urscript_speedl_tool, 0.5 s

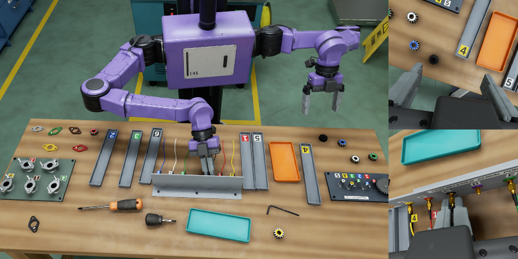R 48 911 544, 17 74 -65, -97 26 4, 8. L 419 796 729, 4 93 -37, -99 0 -12, 94. Base. Camera 950, 0 78 63, 100 0 0

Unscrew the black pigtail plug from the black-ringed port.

speedl(in_tool([0.001, 0.000, 0.002, -1.13, 0.00, -0.96]), a=5) # right
rq_move(255) # right
speedl(in_tool([0.000, 0.000, 0.000, 0.00, 0.00, 0.00]), a=5) # left
rq_move(0) # left
set_base([0.000, 0.000, 0.000])
